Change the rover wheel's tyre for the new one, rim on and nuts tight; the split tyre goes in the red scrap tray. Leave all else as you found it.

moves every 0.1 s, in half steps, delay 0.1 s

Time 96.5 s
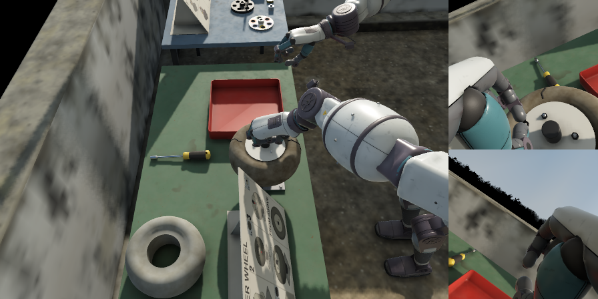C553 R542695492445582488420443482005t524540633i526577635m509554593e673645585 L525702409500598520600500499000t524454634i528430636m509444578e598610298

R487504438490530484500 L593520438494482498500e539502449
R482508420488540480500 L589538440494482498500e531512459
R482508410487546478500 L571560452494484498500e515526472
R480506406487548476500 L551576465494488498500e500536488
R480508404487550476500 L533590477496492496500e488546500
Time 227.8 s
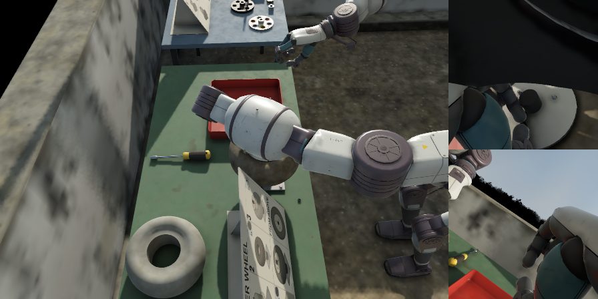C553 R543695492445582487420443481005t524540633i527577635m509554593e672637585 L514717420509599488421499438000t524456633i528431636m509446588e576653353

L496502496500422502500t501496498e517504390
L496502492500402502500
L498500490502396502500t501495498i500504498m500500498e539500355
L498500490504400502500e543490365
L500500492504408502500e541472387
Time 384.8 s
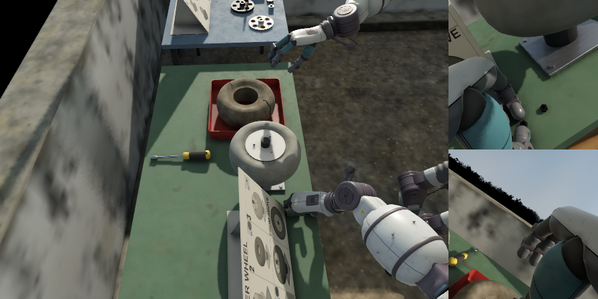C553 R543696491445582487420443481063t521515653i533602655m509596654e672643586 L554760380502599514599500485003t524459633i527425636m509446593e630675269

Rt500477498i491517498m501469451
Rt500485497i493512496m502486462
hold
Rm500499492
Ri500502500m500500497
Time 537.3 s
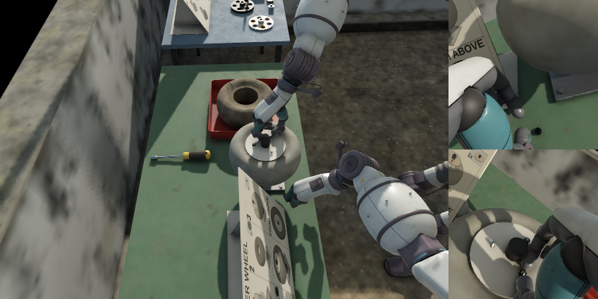C553 R527718427505599487407500464003t524542634i528573635m509556579e601611534 L554751387497599513597500523006t524461633i526423636m508446593e617672278

Rt501505500i500496501e502510508
Rt500505500i500495500e502520512
Rt500504500i500495500e502522512
Rt500500499i500499499
R502504500500502500500t501503498i501496498m500500499
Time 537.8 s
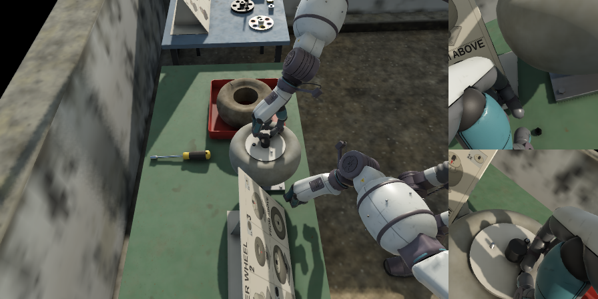C553 R527718427505599486407500464000t524546634i527570636m509554592e601615535 L554752387497599513597500523006t524461633i526423636m508446593e617672278

Rt501503498m500500497
Rt501504498i501495498
Rt501505498i501494498m500500497
Rm500500497
R502502500500510500500t501506497i501493497e498498496
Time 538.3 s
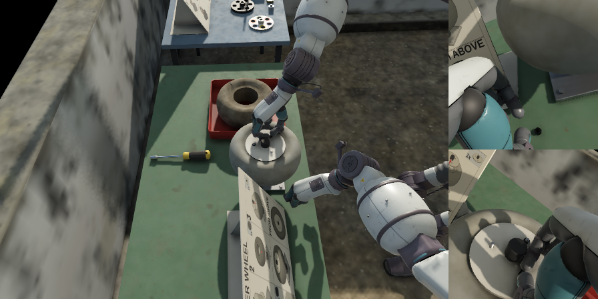C553 R527718427505599486406500465000t524546633i527570636m509554589e601615536 L554751387497599513597500523006t524461633i526423636m508446593e617672278

R504502500500538500500e492508490
R506502500502564500500
R506504500502582500500t500508496i501492496m500500499e471520463
R508504500502594500500e458510437
R508504498502600500500e452508415
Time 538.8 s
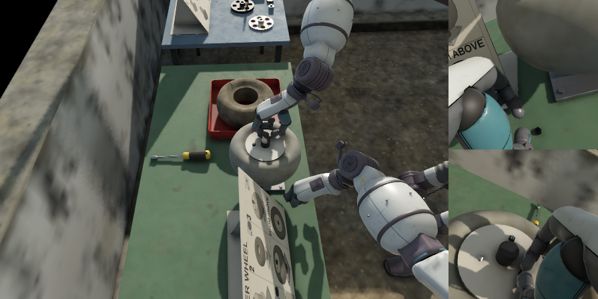C553 R528717427498599485401500516000t525546633i527570636m509554587e598618532 L554751387496599513597500523006t524461633i526423636m508446593e617672278

R506504498502602498500t501509495i502491495m500500498e449512401
R506504496504604498500
R504504496504604498500t501510495i502490495e455524395
R504502494504602498500
R502502494504602498500t501512494i502490494m500500499e467542409
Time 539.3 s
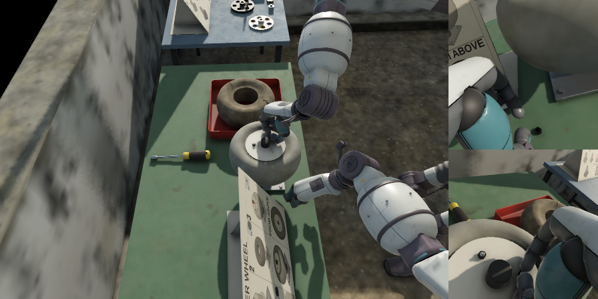C553 R529717427487599492457502590000t525545633i527569635m509554585e586622509 L554752387497599513597500523006t524461633i526423636m508446593e617672278

R502502494504576498500
R500502498504534498500t501513493i502489493m500501498
R500502500502508500500
Rt501514493i502487493
Rt502514493m500500499
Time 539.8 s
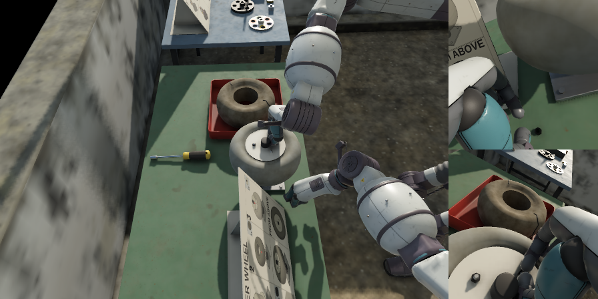C553 R529717426486599499500501600000t524546633i527569635m509555583e581629496 L554751387496599513597500523006t524461633i526423636m508446593e617672278

Rt501507497i501494497
Rt500499500i500500499m500500501
Ri500501500m500500501
R500502502500498500500
R498502502500472500500t500498500i500502500
R496502504500434500500t500498500i500502500e515468546
R498500508498408500500t500497500i499503500
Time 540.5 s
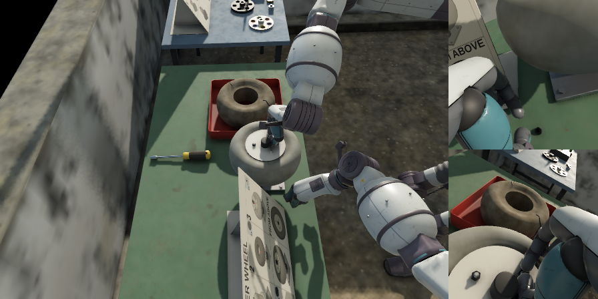C553 R529718426486599498491500600000t524545633i527570635m509555583e582628498 L554752387497599514597500523006t524461633i526423636m508446593e617672278

R498500508498398500500e535464591
R496500506498396502500i500502500m500500501e541470597
R494500504498396502500i500502500e547476601
R494500502496398502500
R494500502496398500500e551494595
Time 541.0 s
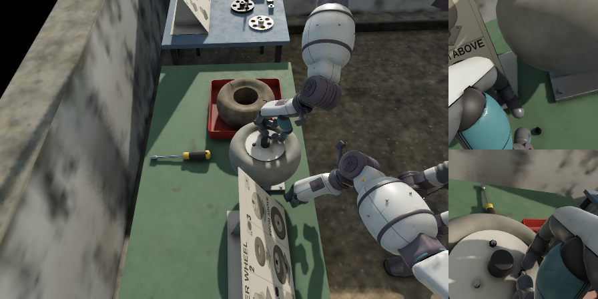C553 R528718427493599489415500553002t524542633i527573635m509555584e591619519 L554751387497599513597500523006t524461633i526423636m508446593e617672278

R496500502496404500500e546492573
R496500500494416502500m499499509e535490553
R496500498494426500500t500502500i500499500m500499508
R494498498496452500500t500504499i500497499m500500503
R496500500496482500500t500505498i500495498m500500496
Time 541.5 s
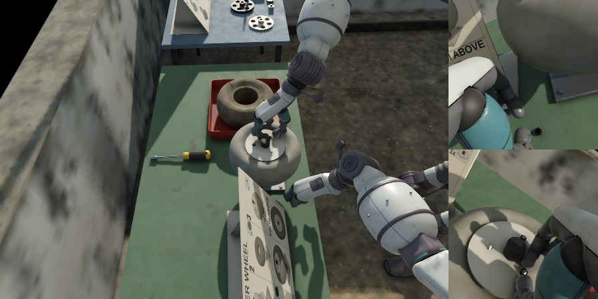C553 R528718427504599488404501472002t524542633i527574635m508554591e600616535 L554751387496599513597500523006t524461633i526423636m508446593e617672278

hold
R500498502498500500500t500498501i500502501m500500503
Ri499503502m500499504
Rm500500505
Rt500503501i500501501
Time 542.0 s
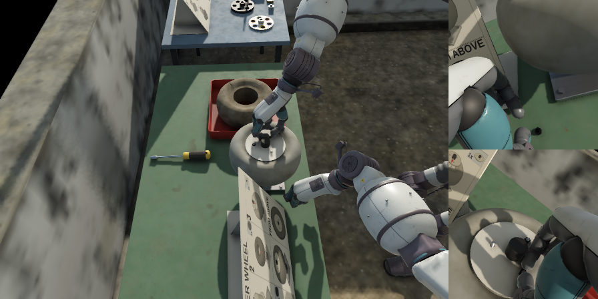C553 R527718427505599486407500464000t524544632i527573635m509554590e601615536 L554751387497599513597500523006t524461633i526423636m508446593e617672278

Rt500505501i500499500
hold
Rt500504500
Rt500503498i501496498m500500499
R498500500500502500500m500500498
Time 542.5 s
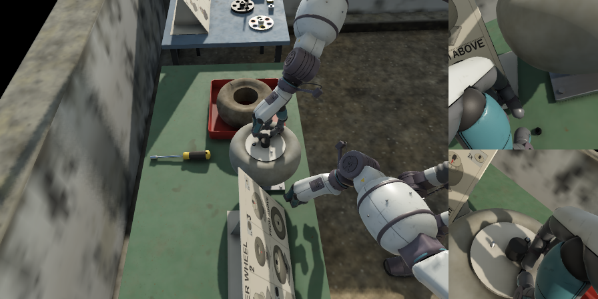C553 R528718427505599486407500464000t524547634i527573636m509554593e601615536 L554751387496599513597500523006t524461633i526423636m508446593e617672278

Rt500503498m500500497
Ri500497499
Rt500505498i500497499m500500498
R500500498502504500500t501505497i501496498m500500498
R502502500502528500500t501506497i501495498m500500498e496532506
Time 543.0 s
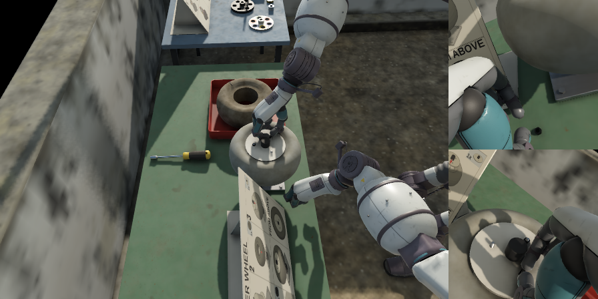C553 R527718427505599486406500465000t524547634i527572635m509554589e601616536 L554751387497599513597500523006t524461633i526423636m508446593e617672278

R504502500500560500500t501507497m500500498
R506502502500582500500t501508496
R506502500502594500500i501494497m500500498e460516441
R504502498502600500500t501508496i501493497
R504502496502602500500t501509495i501493496e447512403
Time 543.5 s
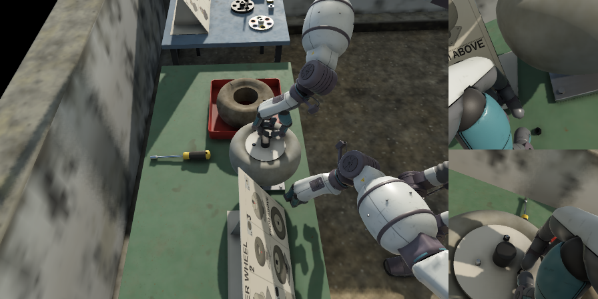C553 R528717427496599485405501531000t524548634i527571635m509554586e596623531 L554751387496599513597500523006t524461633i526423636m508446593e617672278

R504502496504604498500
R502502496504604498500t502511495i502492496m500501499e453508391
R502502496504604498500e459510391
R500502494504604498500t502512494m500500498e465528399
R500504496504584498500t503513493i501491495e476522421
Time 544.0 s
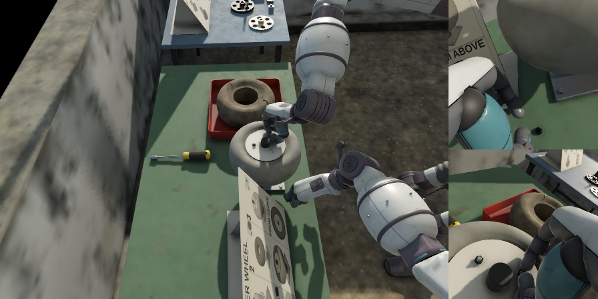C553 R530717426486599494471502596000t523547634i528571635m509555585e584627506 L554751387496599513597500523006t524461633i526423636m508446593e617672278

R498504500504542498500
R498504502502512498500t505514492i501490494
hold
Rt506515492i502489494m500501499
R498500500500500500500
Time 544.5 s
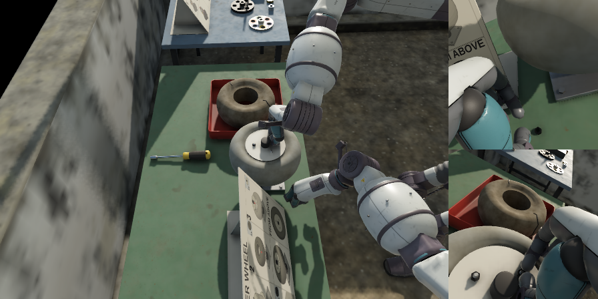C553 R530717426486599499500501600000t522547634i527570635m509554584e581630496 L554751387496599513597500523006t524461633i526423636m508446593e617672278

hold
Rt506516491i503487493m500500498
hold
R498502502t504511494i502491495m500500499
R496502504t500503499i499497499m500500501
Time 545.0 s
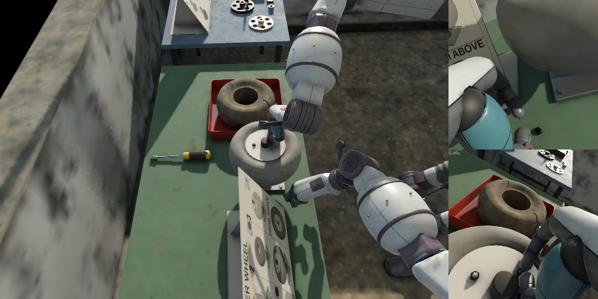C553 R530717426486599499499501600000t522548634i529571636m509555581e581630496 L554751387496599513597500523006t524461633i526423636m508446593e617672278

Rt499499500i499500500
R496504504i499501500
R498504504500488500500t500498500i499502500
R498502506500456500500i499502500
R498502508500428500500t501496500i500504500e517470554
